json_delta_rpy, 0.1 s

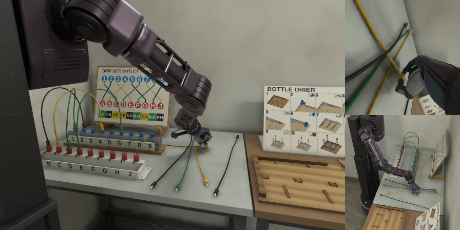R 581 -221 12, 10 -50 -86, 98 20 0, 2, tips 15 28 90, 16 49 92, 6 37 54, -8 34 49, -18 34 44. Base. Camera -285 -541 420, 84 47 -27, 49 -87 -1

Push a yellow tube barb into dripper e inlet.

{"arm": {"position": {"x": 3.5, "y": -19.2, "z": 2.3}, "rotation": {"roll": -0.3, "pitch": -0.2, "yaw": 0.0}, "grip": 0.00, "index": {"index_x": 0.2, "index_y": -1.0, "index_z": 0.4}, "ring": {"ring_x": 0.1, "ring_y": 0.4, "ring_z": -1.4}}}
